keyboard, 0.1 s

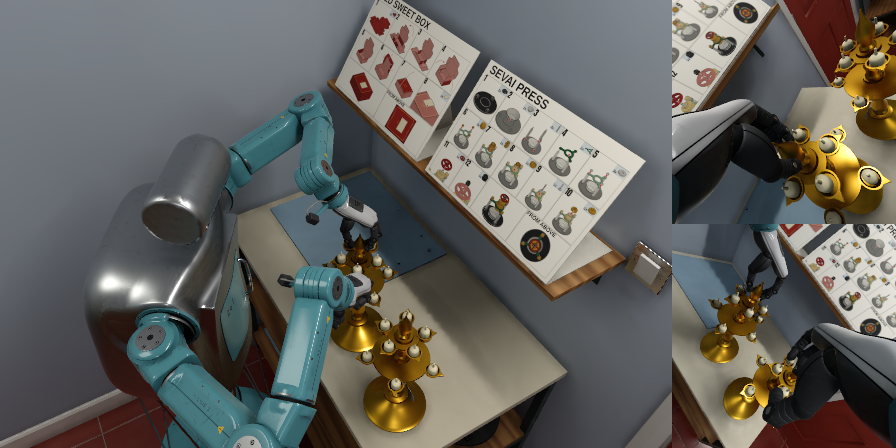R 25 937 681, 0 100 0, 66 0 75, 30, tips 15 15 107, 16 78 107, 6 43 74. L 51 990 921, 0 100 -1, -100 0 4, 22, tips 15 -27 124, 24 -64 125, 6 -63 125. Base. Camera 1347, 0 71 71, 100 1 0

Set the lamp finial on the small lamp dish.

R> x1 L> f2 x15
